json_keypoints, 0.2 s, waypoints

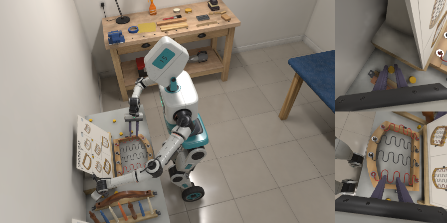R 377 -26 81, 19 39 -90, 98 1 21, 35. L 635 372 42, 24 -29 -93, -78 -63 -1, 23. Base. Camera 282 1168 1568, -10 -67 -74, -98 20 -6
{"right": {"points": [354.3, -72.8, 188.9, 350.4, -25.8, 75.3, 404.0, -25.4, 86.8]}, "left": {"points": [606.0, 406.2, 153.6, 618.3, 358.2, 42.1, 651.8, 385.3, 42.5]}, "base": [0.0, 0.0, 0.000]}

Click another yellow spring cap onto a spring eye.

{"right": {"points": [358.8, -97.7, 199.8, 355.2, -47.4, 86.6, 415.5, -52.6, 99.3]}, "left": {"points": [572.9, 404.1, 179.5, 592.5, 360.3, 68.3, 615.6, 382.3, 68.3]}, "base": [-0.1, 0.0, 0.000]}
